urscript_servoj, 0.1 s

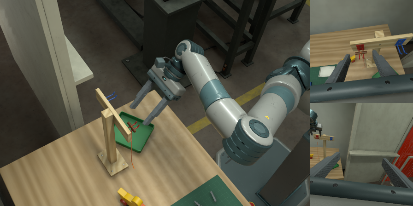R joints 75 33 -25 142 -106 74 35, 461 -19 1357, 47 87 -17, 88 -46 10, 128. L joints 39 120 -30 131 -106 98 107, 305 694 1193, 6 68 -73, 100 -8 0, 67. Torso joints 713. Camera -194 1107 2175, 42 -40 -82, -64 -77 5
servoj([1.3062, 0.5702, -0.4365, 2.4843, -1.8565, 1.2955, 0.6088]) # right
rq_move(0) # right
servoj([0.6805, 2.0943, -0.5218, 2.2866, -1.8427, 1.7080, 1.8667]) # left
rq_move(122) # left
set_torso([0.713])

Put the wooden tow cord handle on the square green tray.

servoj([1.3086, 0.5694, -0.4368, 2.4833, -1.8561, 1.2968, 0.6097]) # right
servoj([0.6830, 2.1033, -0.5400, 2.2857, -1.8422, 1.6881, 1.8648]) # left
set_torso([0.712])
